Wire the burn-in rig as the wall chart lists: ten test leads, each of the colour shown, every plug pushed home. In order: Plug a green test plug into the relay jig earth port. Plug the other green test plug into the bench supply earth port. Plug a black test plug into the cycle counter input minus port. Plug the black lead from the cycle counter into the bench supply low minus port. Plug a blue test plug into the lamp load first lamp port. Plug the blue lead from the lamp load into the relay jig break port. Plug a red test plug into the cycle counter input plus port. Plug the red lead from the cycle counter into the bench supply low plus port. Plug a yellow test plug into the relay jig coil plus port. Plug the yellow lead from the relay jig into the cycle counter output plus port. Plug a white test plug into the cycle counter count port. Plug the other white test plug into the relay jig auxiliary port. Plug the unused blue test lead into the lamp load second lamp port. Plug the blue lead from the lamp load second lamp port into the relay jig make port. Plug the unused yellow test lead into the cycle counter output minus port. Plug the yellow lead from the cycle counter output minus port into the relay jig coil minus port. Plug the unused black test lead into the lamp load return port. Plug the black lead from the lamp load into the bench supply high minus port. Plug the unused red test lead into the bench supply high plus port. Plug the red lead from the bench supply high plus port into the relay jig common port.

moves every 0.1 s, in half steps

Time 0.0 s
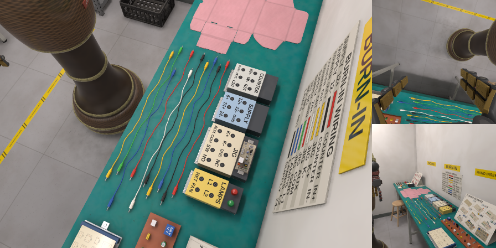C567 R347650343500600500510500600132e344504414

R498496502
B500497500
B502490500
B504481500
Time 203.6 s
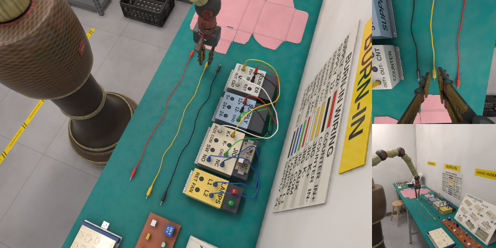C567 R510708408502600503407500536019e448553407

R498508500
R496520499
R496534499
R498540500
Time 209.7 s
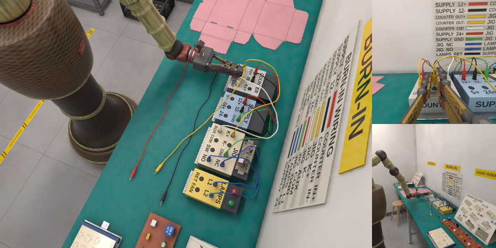C567 R542701389593502463463499407010e427607413

R496510499500500502500
R496514499
R496518499501500504500
R494516499
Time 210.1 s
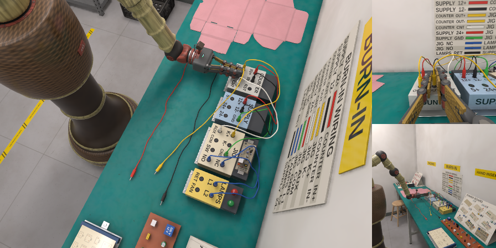C567 R542703389593502463463498407010e427609413

R494518499503500506500
R494520499
R492520499
R492516499501500506500
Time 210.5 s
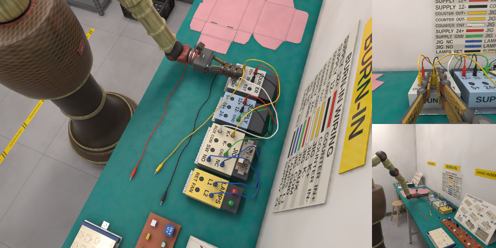C567 R542704389593503463463499407010e427610413

R492514499501500504500
R494510499500500502500
R496504497500498500500
R496498497500498500500
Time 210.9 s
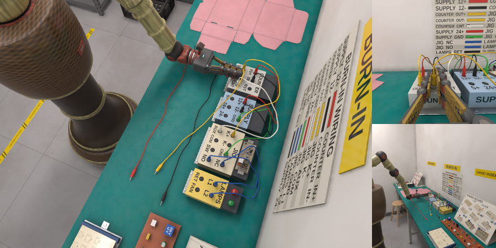C567 R542704389593502463463498407010e427611413

R498498498
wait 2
R498498498500500500510
R498498498500500500509
hold
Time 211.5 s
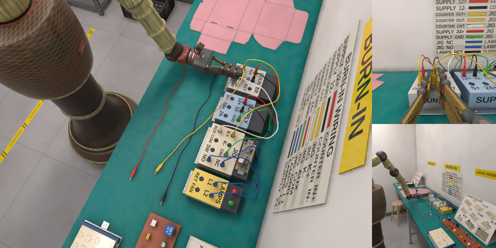C567 R542704389593502463463498407010e427610413

hold
hold
hold
hold
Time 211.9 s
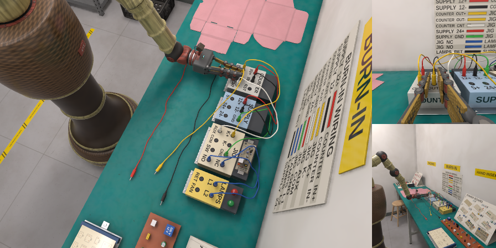C567 R542704389593503463463498407019e427610413

hold
hold
R492494501
R481490504
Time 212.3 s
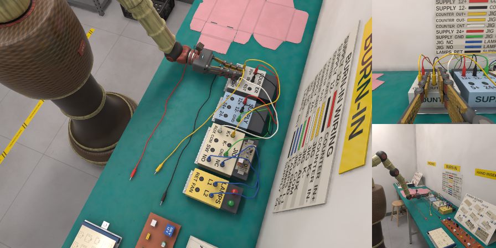C567 R541704389593503463463498407019e427610413

R466478510
R454464514502500498500
R444450509512502498500
R440446498525504497500
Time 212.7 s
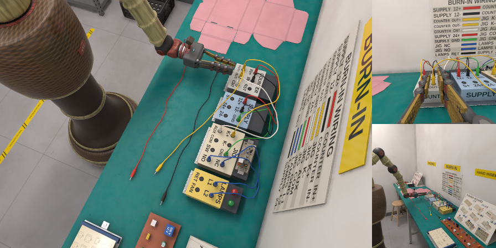C567 R531696392593504463463504407019e423600415

R442450478543508496500
R447462459561512494500
R452472439576516492500
R453480427584522491500
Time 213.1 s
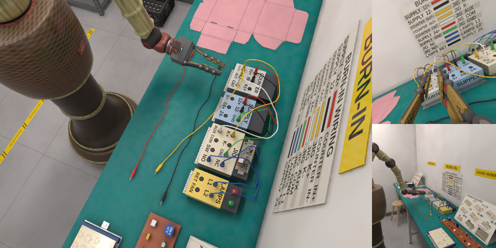C567 R519690383590519461457547423019e417583411

R456484424586530489500
R455486426584534489500
R455488428580540490500
R453492425574548492500
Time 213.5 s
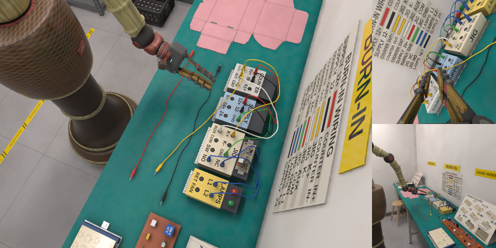C567 R509687365579540454448584484019e409566402

R455496426566554490500
R455502428558560491500
R455502428550564490500
R455502428546568488500
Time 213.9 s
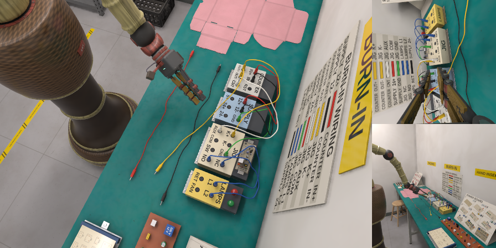C567 R501688351563553443458585533019e408561400

R453502429543570483500
R455502430541570481500
R453504429543570477500
R453504427546572474500
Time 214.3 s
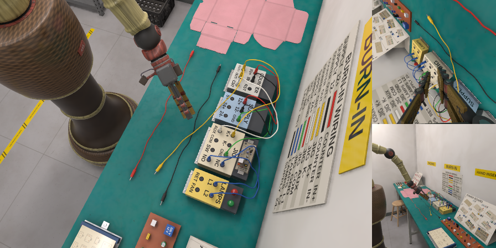C567 R491690337541565436498571571019e409557395

R455506430550572472500
R455508430552572471500
R455506430550576472500
R455506431548578476500
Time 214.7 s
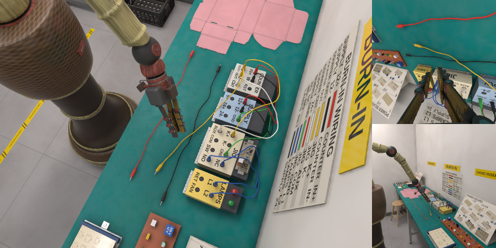C567 R482692321524581446552536577019e409552384

R458510438545580478500
R461514444541580479500
R466516453539582481500
R469518460539584481500
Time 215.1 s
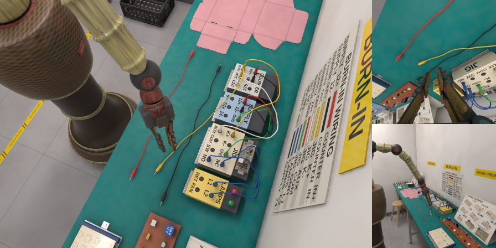C567 R474696310510593464592505539019e414547369

R474522466536584485500
R476524471534584488500
R477524475532586490500
R479524475529582494500
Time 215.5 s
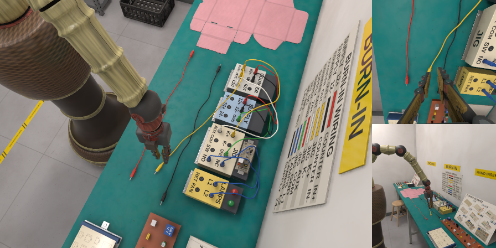C567 R470702303502599485597494476019e417550355

R482524482525570497500
R486522486518554500500
R491516491510534501500
R495510495504518501500
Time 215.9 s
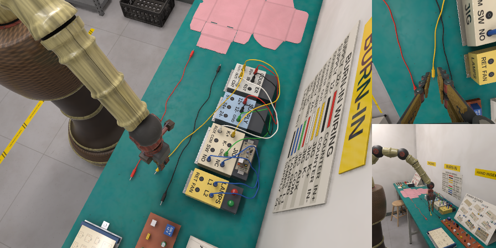C567 R467707299498600497583500444019e417558347

R496504501502508500500
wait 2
R498496502
hold
R497496504
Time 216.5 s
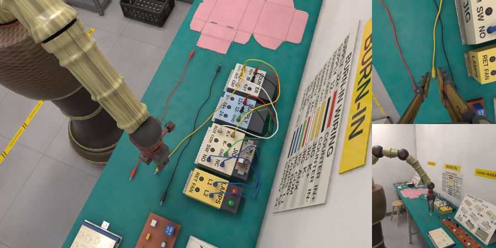C567 R467708299498600497582500442019e417559346

R497496506
hold
hold
hold
R498508502
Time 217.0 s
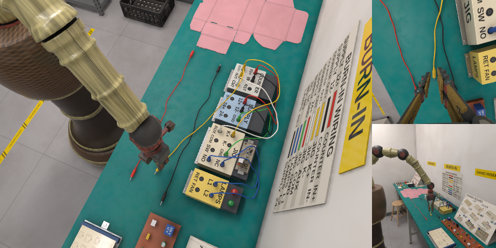C567 R467708300498600497582500442019e417559346

R498520502
R497534504
R500538502498498500500
R500534502
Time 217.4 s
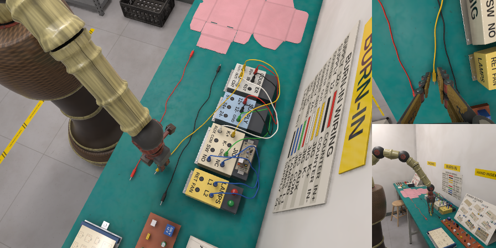C567 R467715300498600497582500443019e418565345

R500522502
R497512504
R498504502
R498500502
